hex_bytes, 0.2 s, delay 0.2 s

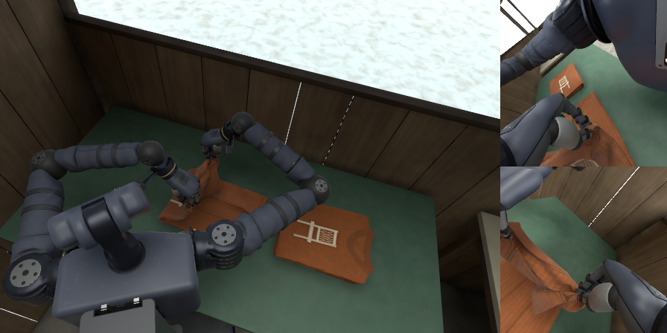R -80 871 691, 0 100 1, -97 0 25, 0, tips 14 44 124, 22 52 126, 2 51 125, -13 47 121, -28 49 110. L -144 872 491, 0 100 -1, -94 0 33, 0, tips 16 -37 125, 22 -51 126, 9 -52 125, -12 -47 121, -28 -49 109. Base. Camera 1078, 6 80 60, 100 -7 0

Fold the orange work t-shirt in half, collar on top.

81D7148CD8048017CBFE78008008008008008008008008008008008008008008007FD7158CD800800800FFF800800800800800800800800800800800800800800800800800800
